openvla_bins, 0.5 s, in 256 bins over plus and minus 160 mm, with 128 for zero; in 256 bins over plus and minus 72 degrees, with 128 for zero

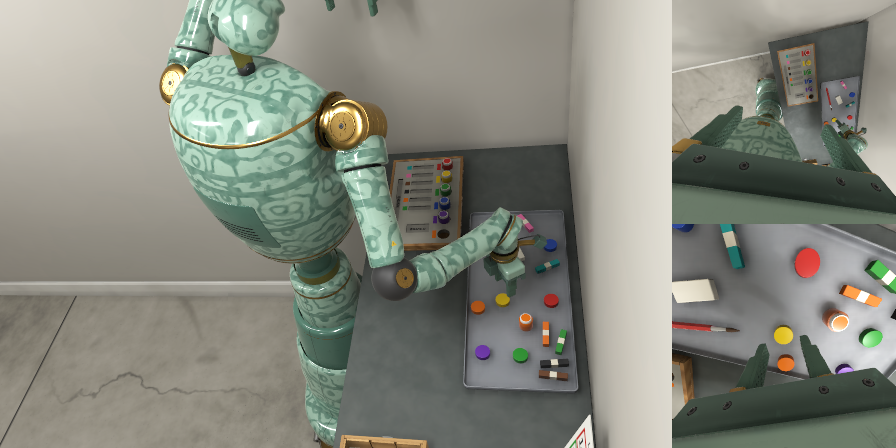R 411 146 1563, 22 65 73, 34 65 -68, 44. L 36 -505 1499, 23 66 72, 82 27 -51, 110. Base. Camera 1390, -23 -66 -72

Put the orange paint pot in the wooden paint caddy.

151 168 94 128 128 129 103 128 128 128 128 128 128 255 128 128 128
